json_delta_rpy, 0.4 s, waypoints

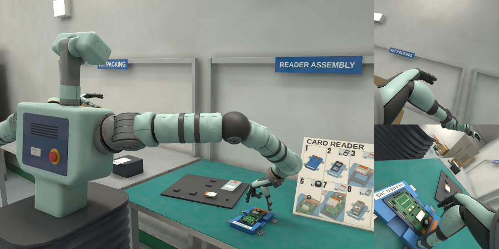R 425 -514 54, 2 0 -100, 15 99 0, 53, tips 15 -5 104, 13 86 105, 5 36 62. L 442 309 375, 62 -76 -23, -76 -49 -44, 81, tips 13 10 103, 18 -89 104, 3 -89 105. Base. Camera -609 -870 566, 83 53 -20, 54 -84 -1

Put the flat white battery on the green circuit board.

{"right": {"position": {"x": -0.1, "y": -0.2, "z": 3.3}, "grip": 0.63, "thumb": {"thumb_x": -1.4, "thumb_y": 2.1, "thumb_z": 0.4}, "index": {"index_x": 0.4, "index_y": -8.4, "index_z": 1.1}, "middle": {"middle_x": 0.0, "middle_y": 0.1, "middle_z": -0.1}}, "left": {"position": {"x": -0.1, "y": 0.0, "z": 0.0}}, "base": {"forward": 0.0, "left": 0.1, "turn_left": 0.0}}
